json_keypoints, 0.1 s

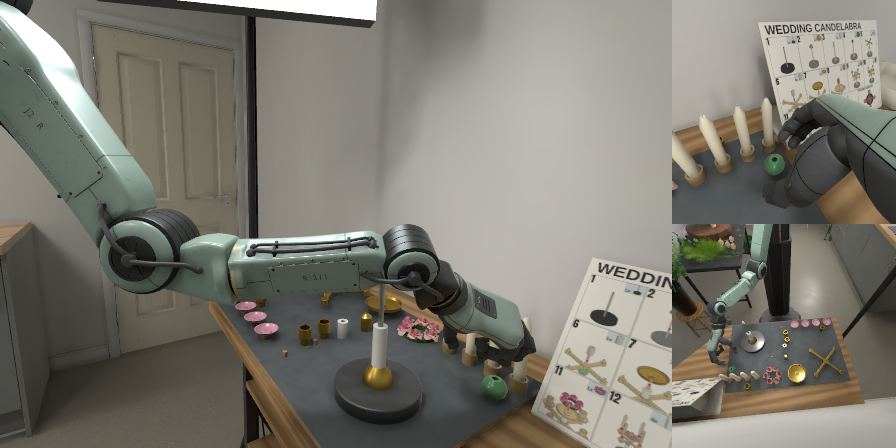R 729 -320 974, 40 36 -84, 68 -73 1, 63, tips 19 15 149, 30 98 150, 8 97 150, -13 48 79. Base. Camera 211 -643 1277, 55 82 -18, 83 -55 3
{"arm": {"points": [680.0, -363.2, 1074.5, 700.4, -289.7, 973.0, 756.6, -350.6, 974.1], "thumb": [19.4, 15.4, 148.5], "index": [30.4, 97.9, 149.8], "middle": [7.8, 96.9, 149.6], "ring": [-13.3, 48.1, 79.4]}, "base": [0.0, 0.0, 0.000]}

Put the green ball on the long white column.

{"arm": {"points": [680.8, -365.2, 1065.8, 711.7, -296.0, 965.6, 756.8, -355.4, 966.2], "thumb": [19.4, 19.1, 148.5], "index": [30.4, 95.4, 149.8], "middle": [7.8, 95.0, 149.6], "ring": [-13.3, 48.6, 78.4]}}
